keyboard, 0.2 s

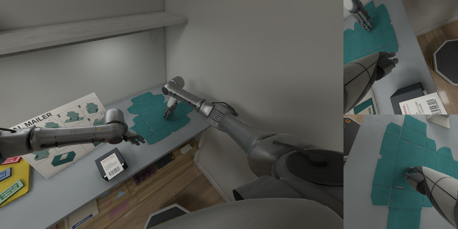R 54 665 627, 54 84 11, -82 55 -16, 38, tips 30 105 101, 29 152 108, 5 166 110, -19 157 105. L -237 634 314, -33 85 -41, -53 -53 -66, 38, tips 30 -105 101, 28 -152 108, 5 -165 110, -19 -157 105. Base. Head -19 48. Camera 722, 0 74 67, 100 0 0

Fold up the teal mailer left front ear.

R> d5 f11 w1 x1 L> s1 x1
